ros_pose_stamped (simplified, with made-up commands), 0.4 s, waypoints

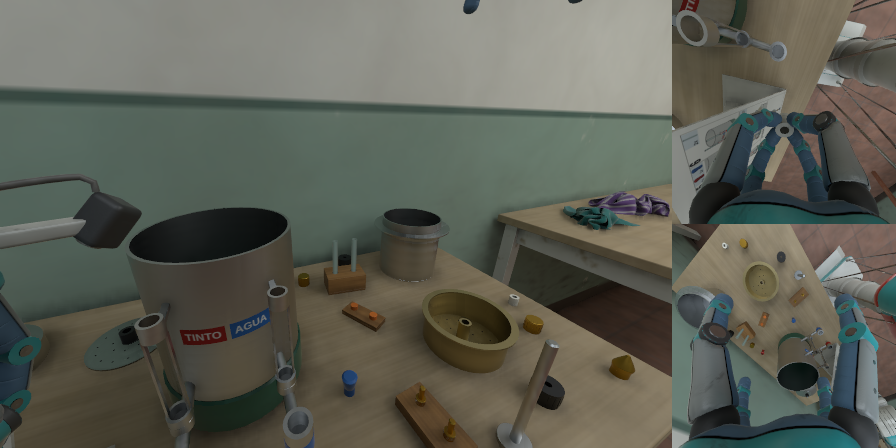R 315 -367 535, 0 0 -100, 0 100 0, 126, tips 0 -73 123, 72 0 123, 0 72 123, -72 0 123. L 312 79 247, -1 1 -100, -58 -81 0, 12, tips 0 13 122, 12 0 123, 0 -12 123, -13 0 122. Base. Camera 156 -48 398, 80 -48 -36, -51 -86 0
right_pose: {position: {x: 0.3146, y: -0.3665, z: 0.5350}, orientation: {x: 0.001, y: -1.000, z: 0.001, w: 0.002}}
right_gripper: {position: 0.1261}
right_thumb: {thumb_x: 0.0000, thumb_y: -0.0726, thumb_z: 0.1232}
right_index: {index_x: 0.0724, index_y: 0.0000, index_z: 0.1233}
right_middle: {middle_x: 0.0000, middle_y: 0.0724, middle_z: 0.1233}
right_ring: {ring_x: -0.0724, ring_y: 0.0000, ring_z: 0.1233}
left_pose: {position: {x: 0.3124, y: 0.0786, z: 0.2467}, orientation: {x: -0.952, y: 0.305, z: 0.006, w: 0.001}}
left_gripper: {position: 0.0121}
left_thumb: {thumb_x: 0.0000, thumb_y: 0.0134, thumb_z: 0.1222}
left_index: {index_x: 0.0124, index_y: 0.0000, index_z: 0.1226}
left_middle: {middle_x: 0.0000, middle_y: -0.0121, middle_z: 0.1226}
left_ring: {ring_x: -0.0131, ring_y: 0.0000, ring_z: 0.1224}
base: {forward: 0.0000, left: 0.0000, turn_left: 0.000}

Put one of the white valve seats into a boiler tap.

right_pose: {position: {x: 0.3144, y: -0.3661, z: 0.5352}, orientation: {x: 0.000, y: -1.000, z: 0.000, w: 0.000}}
right_index: {index_x: 0.0723, index_y: 0.0000, index_z: 0.1233}
right_ring: {ring_x: -0.0723, ring_y: 0.0000, ring_z: 0.1233}
left_pose: {position: {x: 0.3182, y: 0.0253, z: 0.2011}, orientation: {x: -0.904, y: 0.428, z: 0.002, w: -0.002}}
left_gripper: {position: 0.0000}
left_thumb: {thumb_x: 0.0000, thumb_y: -0.0028, thumb_z: 0.1123}
left_index: {index_x: -0.0116, index_y: 0.0020, index_z: 0.1066}
left_middle: {middle_x: -0.0010, middle_y: 0.0120, middle_z: 0.1066}
left_ring: {ring_x: 0.0099, ring_y: 0.0020, ring_z: 0.1084}
